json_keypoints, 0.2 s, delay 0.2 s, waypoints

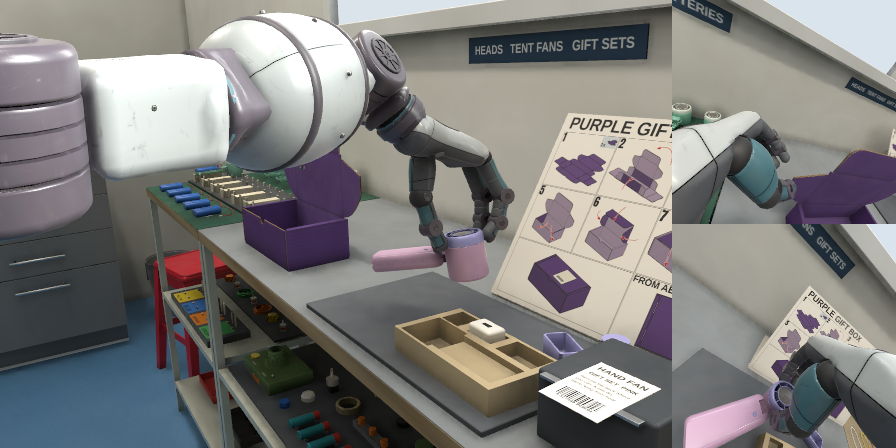R 796 -458 133, 8 -13 -99, 99 -10 9, 46, tips 21 24 153, 30 90 154, 6 89 154. L 809 200 184, 10 -81 -58, -99 -12 0, 30, tips 22 -33 153, 30 -83 155, 6 -83 154. Base. Camera 283 -1086 368, 44 86 -26, 88 -47 -6
{"right": {"points": [786.2, -441.8, 251.3, 763.2, -454.8, 129.7, 828.2, -461.2, 135.8], "thumb": [21.4, 23.6, 153.2], "index": [29.9, 90.0, 154.5], "middle": [5.7, 89.2, 154.0]}, "left": {"points": [797.3, 297.6, 253.7, 784.7, 197.3, 184.4, 834.0, 203.5, 184.4], "thumb": [21.5, -33.3, 153.2], "index": [29.7, -83.5, 154.9], "middle": [5.7, -83.4, 154.2]}, "base": [0.0, 0.0, 0.000]}

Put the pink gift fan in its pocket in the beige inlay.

{"right": {"points": [770.0, -457.6, 255.7, 756.7, -473.1, 134.7, 806.7, -462.0, 138.7], "thumb": [23.3, 47.7, 148.1], "index": [29.3, 73.5, 150.6], "middle": [5.6, 82.0, 152.2]}, "left": {"points": [797.1, 297.5, 253.6, 784.8, 197.3, 184.2, 833.8, 203.4, 184.3], "thumb": [21.6, -33.0, 153.2], "index": [29.6, -83.7, 154.9], "middle": [6.2, -82.9, 154.5]}}
